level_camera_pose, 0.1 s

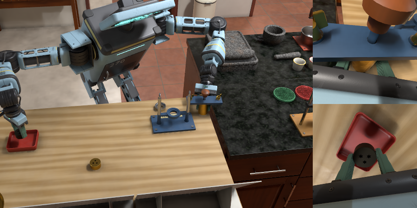R -598 1168 1080, 0 100 0, -80 0 61, 47. L 259 1200 1292, -16 49 -85, -98 1 19, 47. Base. Camera 1240, 1 67 74, 100 -2 0
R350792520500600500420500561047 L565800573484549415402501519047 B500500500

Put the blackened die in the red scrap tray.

R350792520500600500420500561037 L565799573484549414402501519037
